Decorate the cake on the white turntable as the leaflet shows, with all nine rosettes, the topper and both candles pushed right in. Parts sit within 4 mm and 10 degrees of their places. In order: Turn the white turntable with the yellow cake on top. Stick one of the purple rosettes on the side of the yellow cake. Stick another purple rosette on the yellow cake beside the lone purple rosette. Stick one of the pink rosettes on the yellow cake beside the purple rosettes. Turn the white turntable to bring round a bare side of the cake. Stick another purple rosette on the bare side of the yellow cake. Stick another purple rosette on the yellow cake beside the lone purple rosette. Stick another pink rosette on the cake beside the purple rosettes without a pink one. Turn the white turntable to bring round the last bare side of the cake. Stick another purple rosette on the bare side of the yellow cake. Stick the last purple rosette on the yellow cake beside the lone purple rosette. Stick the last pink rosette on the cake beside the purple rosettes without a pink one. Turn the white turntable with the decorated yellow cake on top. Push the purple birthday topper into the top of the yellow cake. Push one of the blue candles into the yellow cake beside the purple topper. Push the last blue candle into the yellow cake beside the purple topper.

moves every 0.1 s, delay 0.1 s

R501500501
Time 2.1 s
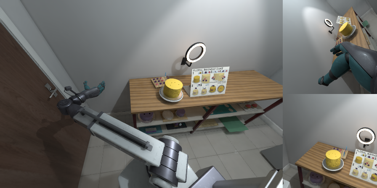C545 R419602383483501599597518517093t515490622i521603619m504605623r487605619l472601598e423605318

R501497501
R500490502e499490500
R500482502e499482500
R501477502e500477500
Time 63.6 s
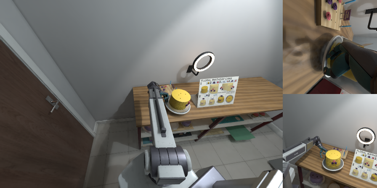C545 R560682408532572438576520562034t515523622i523570622m506573623r492531578l482532570e526635397

R515502533500510500500
R519502531500510500500i501507501
R523502529500510500500
R526502525500510500500i501507501
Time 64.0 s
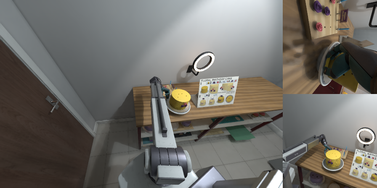C545 R565681418522572434584520550034t515523622i524571622m506573623r492531578l482532570e531635410

R529502522499510500500
R532502518499510500500i502507501
R534502514500510500500
R533502509500510500500
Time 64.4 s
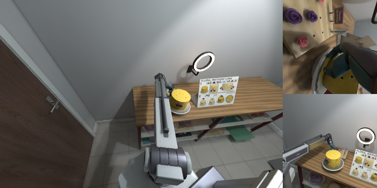C545 R578681430512572431591520537036t515523622i523574623m506573623r492531578l482532570e547636428

R530503506500509501500
R525503503500507501500i502503500
R520502501500505500500
R515502500499504500500i502504500
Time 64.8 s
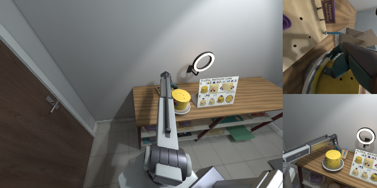C545 R588680430503572431595520525036t515523622i523574624m506573623r492531578l482532570e556635430

R510502500499503500500i502504499
R506502500500502500500
hold
Ri502504500
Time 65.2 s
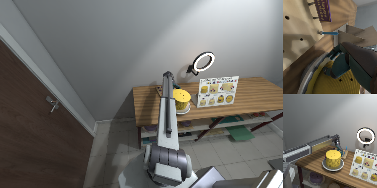C545 R593682431501572430596520522035t515523622i524573622m506573623r492531578l482532570e562636433

hold
Ri502504501
R500499502500499501500
R500494503501498501500
R495491506502494501500
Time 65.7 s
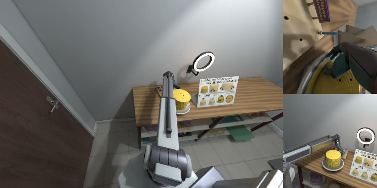C545 R593680430500572431595520522037t515523622i525576623m506573623r492531578l482532570e562634432

R487492509504489502500i499498500
R479496514506483504500i498496500
R474499518508479505500
R474501519509476505500
